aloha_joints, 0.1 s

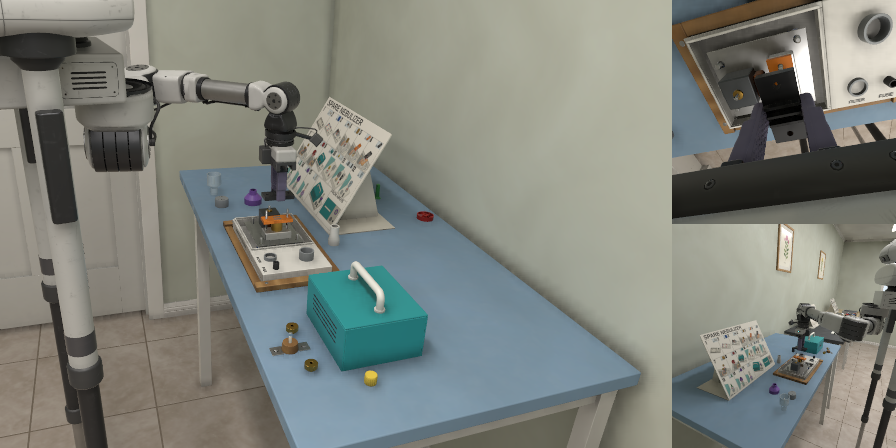R joints -74 94 84 129 83 93 135, 605 61 983, 0 1 -100, -18 -98 -1, 33. Torso joints 677. Base. Camera 13 -1093 1490, 50 76 -41, 85 -52 7
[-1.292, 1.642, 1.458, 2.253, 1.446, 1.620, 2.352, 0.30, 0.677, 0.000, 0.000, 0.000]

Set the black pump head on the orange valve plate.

[-1.293, 1.636, 1.470, 2.258, 1.458, 1.614, 2.350, 0.00, 0.677, 0.000, 0.000, 0.000]
